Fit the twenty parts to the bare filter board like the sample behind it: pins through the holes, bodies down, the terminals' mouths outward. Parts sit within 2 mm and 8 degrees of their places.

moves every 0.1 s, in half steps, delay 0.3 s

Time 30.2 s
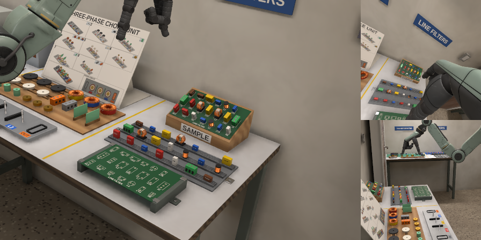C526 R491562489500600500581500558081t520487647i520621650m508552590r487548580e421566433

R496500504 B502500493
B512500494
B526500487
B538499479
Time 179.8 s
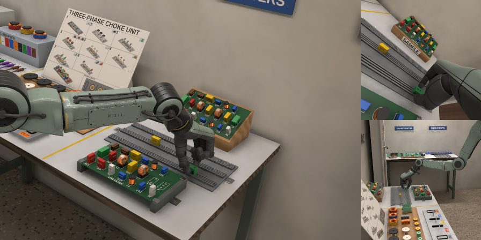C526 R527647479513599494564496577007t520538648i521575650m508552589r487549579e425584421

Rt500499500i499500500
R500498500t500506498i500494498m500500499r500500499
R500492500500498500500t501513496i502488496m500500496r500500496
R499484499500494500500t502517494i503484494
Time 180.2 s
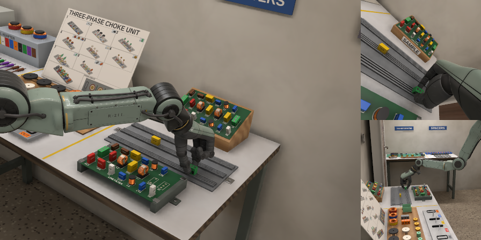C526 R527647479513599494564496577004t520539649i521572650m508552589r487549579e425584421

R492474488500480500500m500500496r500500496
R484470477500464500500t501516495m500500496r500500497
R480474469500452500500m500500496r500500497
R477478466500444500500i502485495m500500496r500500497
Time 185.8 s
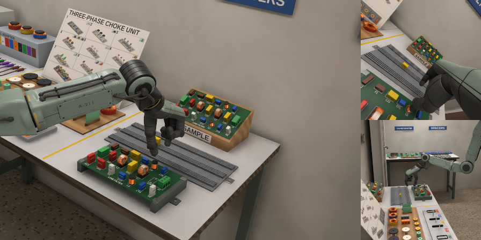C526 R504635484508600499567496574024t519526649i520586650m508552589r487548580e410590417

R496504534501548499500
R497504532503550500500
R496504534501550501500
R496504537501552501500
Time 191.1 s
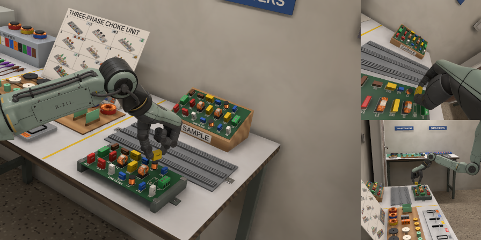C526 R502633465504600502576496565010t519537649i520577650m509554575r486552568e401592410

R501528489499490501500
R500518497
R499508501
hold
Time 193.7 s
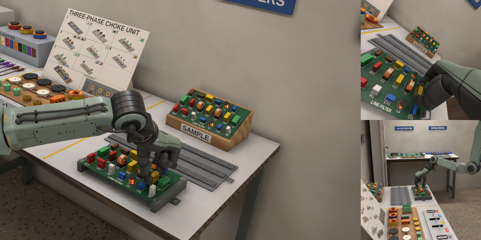C526 R502643458502600503562496578013t519535649i520579650m509554575r486552568e402591409

R500488500i500499500m499500507r500499506
R500478500m499500504r500499506
R500474500r500498505
R500482500m500500503r500498504
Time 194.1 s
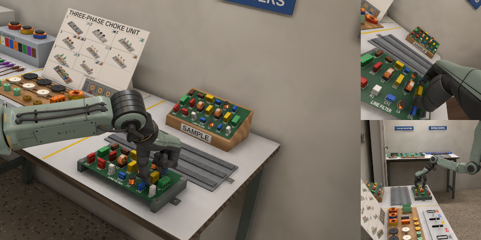C526 R502642458502600503562496578020t519530649i520584650m509553581r486551573e402591409

R500494500
Rm500500503
Rm500500503r500500501
R500496500i500501500
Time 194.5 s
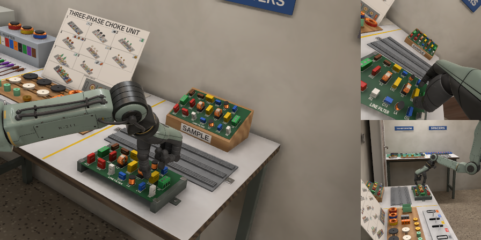C526 R502638458502600503562496578019t519529649i520583650m508553585r486548579e403591409

R500480500t500496500i499504500m500500502
R501460499499496501500t500493500i499507500m500500502
R506442497496490504500t501490500i500510500
R511436498490482507500t501489500i500511500
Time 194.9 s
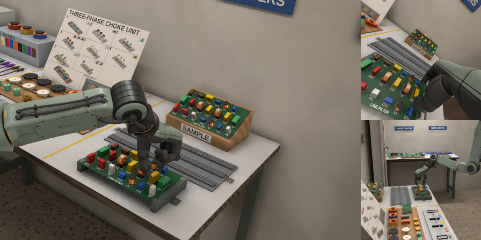C526 R502636458502600503562496578020t519529649i520584650m508553588r486548580e403591409

R519452494483470511500t500489500i500511500
R523472493478462512500t500488500i500511500
R522484491481466512500t500488500i500511500
R517486492485476508500t500488499i500511499
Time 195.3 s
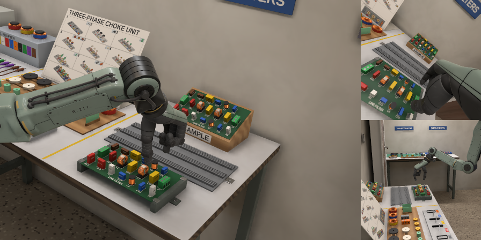C526 R504623456497600493547507588042t519515649i519598651m508553590r486548580e414589411

R512488495493488504500t500489499i500511499
R506490497t500489500i500511500
R503496497t500489500
R501498499500500500500t500489499i500510499
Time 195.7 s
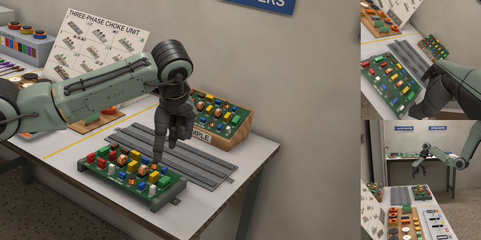C526 R508621455494598484532517593063t519500648i519612650m508553590r486548580e426585415

R500500500i500507498
Rt500496499
hold
hold
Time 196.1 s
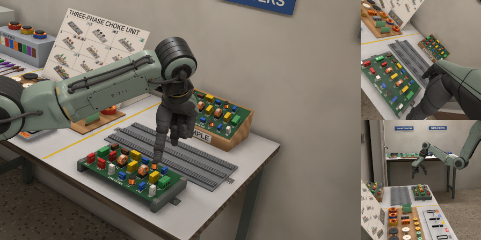C526 R508620454494598484532517593080t519489648i519623649m508553590r486548580e427585415

hold
hold
hold
hold
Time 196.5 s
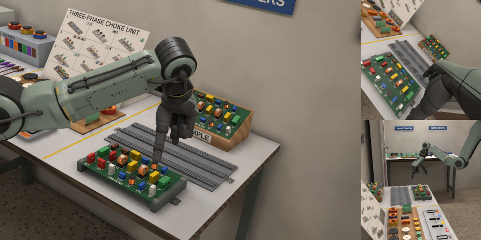C526 R508620454494598484532517593082t519488648i519625648m508553590r486548580e427585415

hold
hold
hold
hold
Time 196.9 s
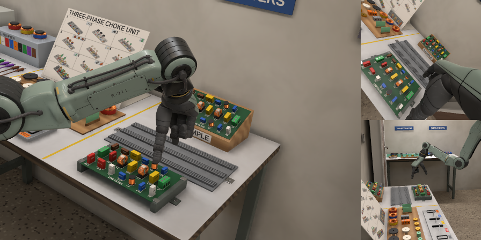C526 R508620454494598484532517593082t519488648i519625648m508553590r486548580e427585415

hold
hold
hold
hold
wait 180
done
